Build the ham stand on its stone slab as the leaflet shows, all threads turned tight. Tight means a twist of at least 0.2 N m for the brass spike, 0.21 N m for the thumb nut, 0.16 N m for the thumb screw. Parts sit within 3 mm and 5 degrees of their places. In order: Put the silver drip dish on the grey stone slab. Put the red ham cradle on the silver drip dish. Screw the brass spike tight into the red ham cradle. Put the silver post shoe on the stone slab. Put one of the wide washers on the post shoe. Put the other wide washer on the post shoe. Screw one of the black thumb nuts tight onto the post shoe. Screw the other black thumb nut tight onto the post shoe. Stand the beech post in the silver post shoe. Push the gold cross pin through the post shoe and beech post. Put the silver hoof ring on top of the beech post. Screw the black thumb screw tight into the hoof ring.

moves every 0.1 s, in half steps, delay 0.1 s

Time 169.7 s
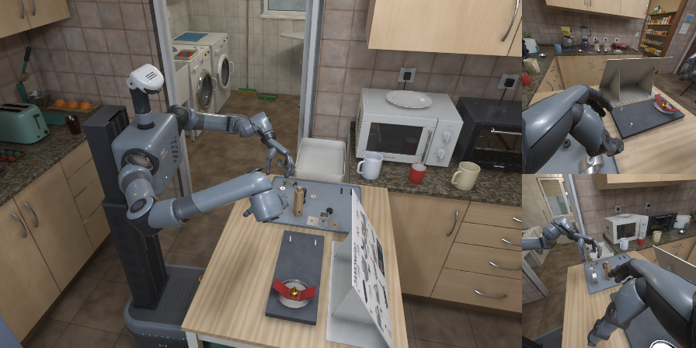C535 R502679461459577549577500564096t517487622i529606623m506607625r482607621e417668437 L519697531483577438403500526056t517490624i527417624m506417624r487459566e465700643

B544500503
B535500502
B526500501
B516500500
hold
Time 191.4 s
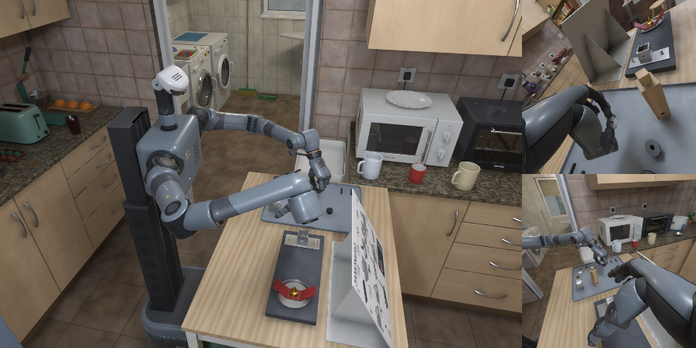C535 R522679459459577549576500565096t517487622i529606623m506607625r482607621e442668434 L559729546500600501452499588008t517472608i525439609m506456565r487459558e492695635

L489494397500508500500e524488424
L489498397498508499500e520488422
L488500399498510499500e514490420
L488502399498510499500e510492412
L489508400498510499500e504490410
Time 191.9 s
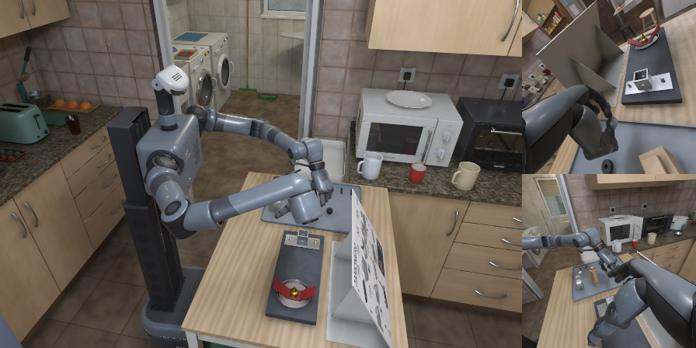C535 R522679459459577549576500565096t517487622i529606623m506607625r482607621e442668434 L556727519499600501460499592007t517472608i525439609m506456565r487459558e498692614

L488520402500508500500
L489530404500508500500
L490538410498508499500
L493536429498506499500
L494528452500504497500
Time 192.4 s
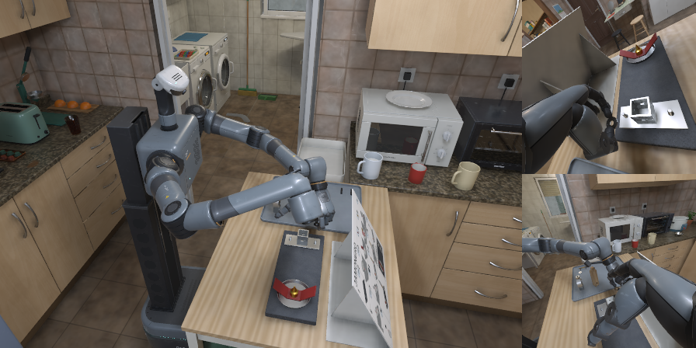C535 R522679459459577549576500565096t517487622i529606623m506607625r482607621e442668434 L553733492499600501468499595007t517472608i525439609m506456565r487459558e496690588

L497524476
L500522493
L502522501
L500516500
L500510500
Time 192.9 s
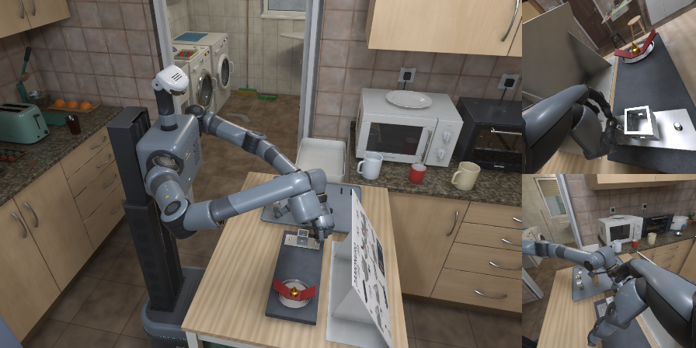C535 R522679459459577549576500565096t517487622i529606623m506607625r482607621e442668434 L552740486500600501470499595007t517472608i525439609m506456565r487459558e493691580

L500506500
L500504503
hold
hold
hold
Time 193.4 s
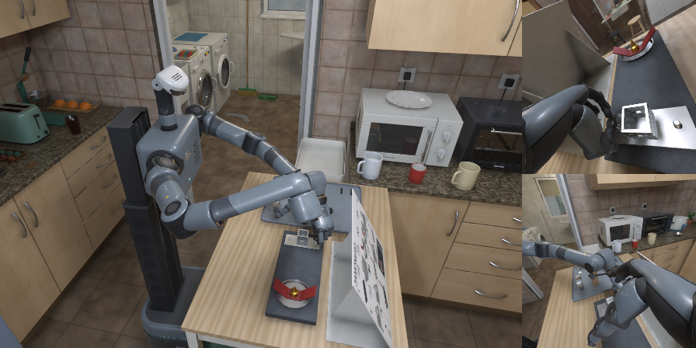C535 R522679459459577549576500565096t517487622i529606623m506607625r482607621e442668434 L552741486500600501470499595007t517472608i525439609m506456565r487459558e492692580

hold
L500500500499502502500
L499500502500502503500
L496502502
L497504500
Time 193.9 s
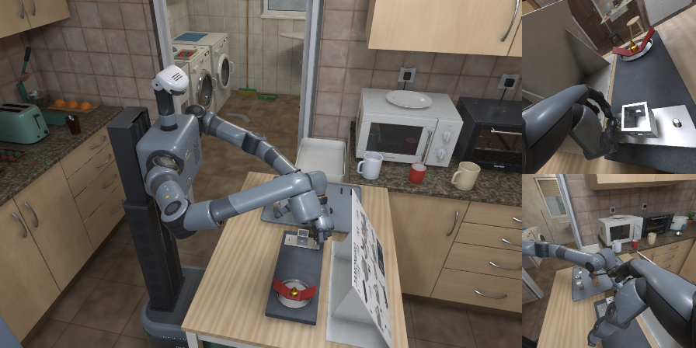C535 R522679459459577549576500565096t517487622i529606623m506607625r482607621e442668434 L552742486499600501471499596007t517472608i525439609m506456565r487459558e492691579

L500508500
L500510500
L500512500
L500512500
L499510502
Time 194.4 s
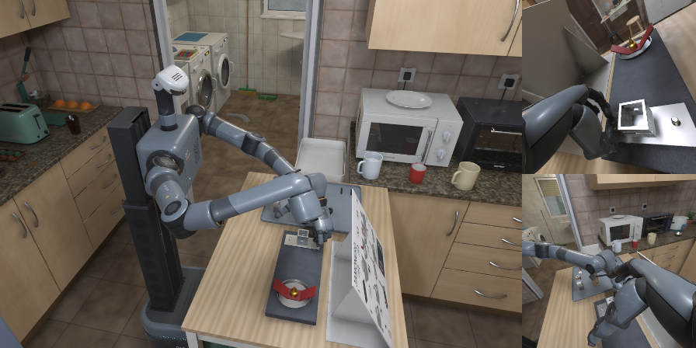C535 R522679459459577549576500565096t517487622i529606623m506607625r482607621e442668434 L552744486499600501471499596007t517472608i525439609m506456565r487459558e492692579

L499510502
L500510500
L500510500
L500510500
L500510500
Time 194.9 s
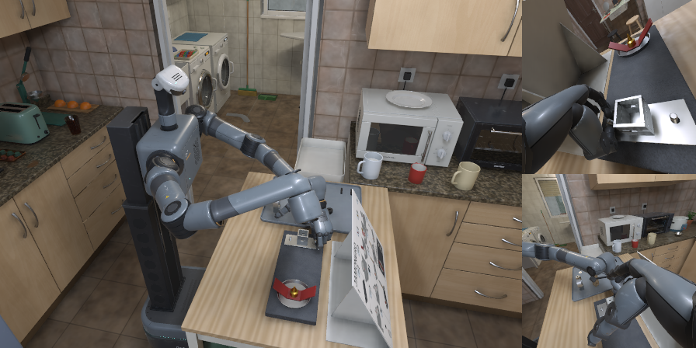C535 R522679459459577549576500565096t517487622i529606623m506607625r482607621e442668434 L552747486499600501471499596007t517472608i525439609m506456565r487459558e491693578

L500508500
L500500500
hold
L502500501
hold
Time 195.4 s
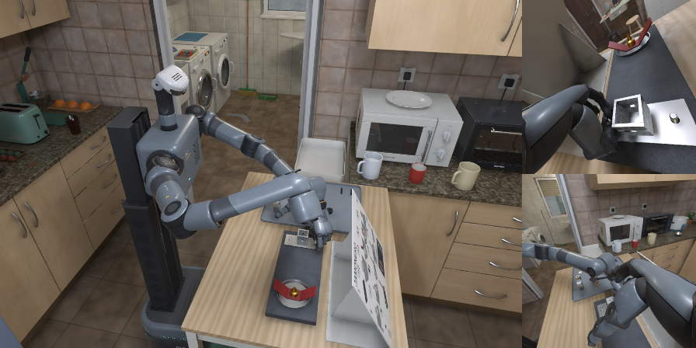C535 R522679459459577549576500565096t517487622i529606623m506607625r482607621e442668434 L552747486499600501471499596007t517471608i525439609m506456565r487459558e491694578

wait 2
Lt501498499i500502499
Lt500499500i500501500
Lt500501500i500499500
Lt500502500i500498500
Lt500503500i500497500
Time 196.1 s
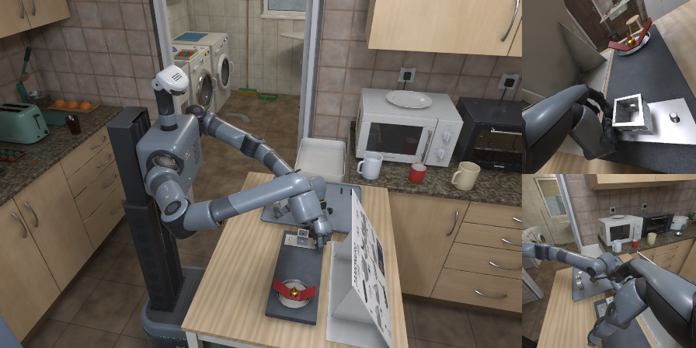C535 R522679459459577549576500565096t517487622i529606623m506607625r482607621e442668434 L552747486499600501471499596008t517472608i525439609m506456565r487459558e491694578

Lt500503500i500496500
hold
hold
Lt500499500i500498500
Lt500499500i500499500
L495480507t500502500i500496500m500500503r500501503
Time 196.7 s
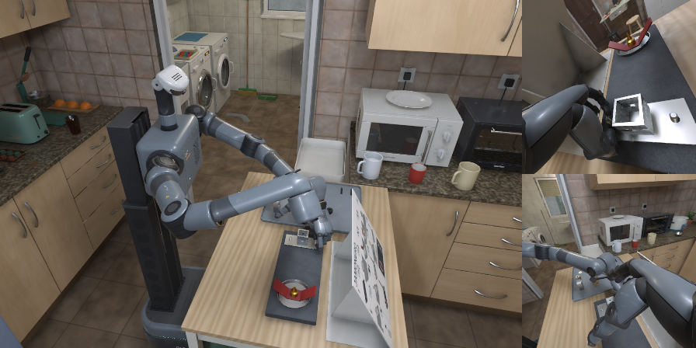C535 R522679459459577549576500565096t517487622i529606623m506607625r482607621e442668434 L552747486499600501471499596013t517475608i526435609m506456565r487459558e491694578

L485440519500498500500t500502500m500500506r500501505
L472414534500496500500i500498500m500500506r500501506
L460410547499494502500m500500506r500500505
L452414555500492503500
L449418559502490501500r500500502
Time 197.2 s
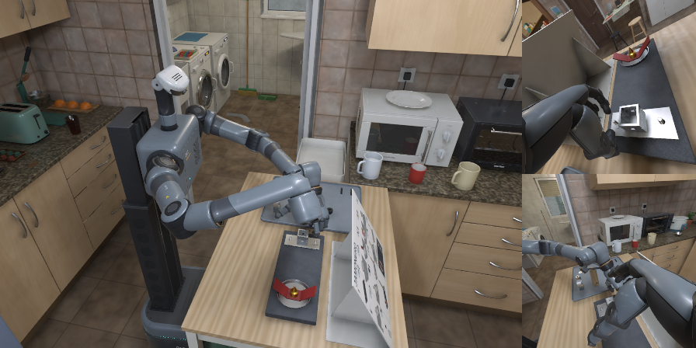C535 R522679459459577549576500565096t517487622i529606623m506607625r482607621e442668434 L547732492499600500468499595016t517476608i526431609m506456572r487460564e496693592

L451424563502490501500m500500501e510486580
L455430571500490503500e506484579
L462440583500488503500
L471456597502486501500
L483472605502484501500
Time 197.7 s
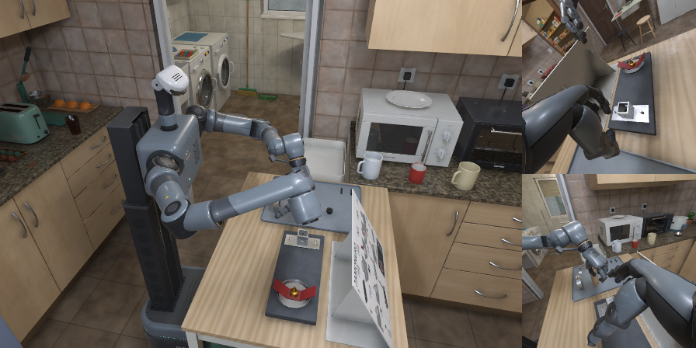C535 R522679459459577549576500565096t517487622i529606623m506607625r482607621e442668434 L535712510499600500459499591016t517476608i526431609m506456575r487460566e499691614

L492486609502484501500
L498496611500482503500
L500500612500482503500
L500506612502482501500
L498514611502482501500
